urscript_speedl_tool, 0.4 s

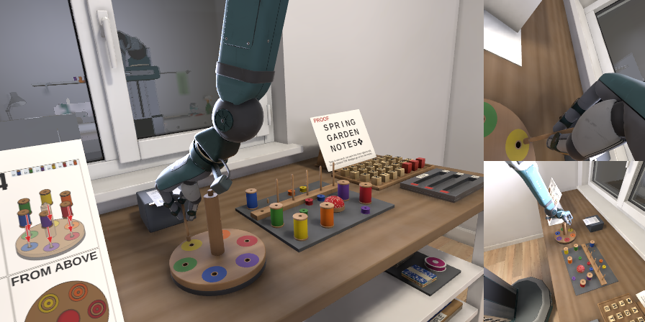R -133 231 502, -4 94 34, -97 -12 20, 0, tips 15 37 125, 17 55 126, 6 44 72. Base. Camera 323, -2 26 97, 100 9 0

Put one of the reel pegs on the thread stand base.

speedl(in_tool([0.003, -0.016, 0.014, 0.00, 0.00, 0.00]), a=5)
rq_move(255)
set_thumb([0.000, 0.000, 0.000])
set_index([0.000, 0.000, 0.000])
set_middle([0.000, 0.000, 0.000])
set_base([0.000, 0.000, 0.000])
